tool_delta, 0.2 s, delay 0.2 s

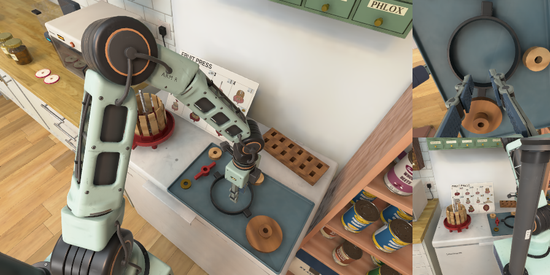R 111 735 375, 2 100 -1, 62 0 78, 33. Base. Camera 815, 1 77 64, 100 -1 0

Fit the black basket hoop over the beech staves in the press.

R446489519500503535500 B500500500
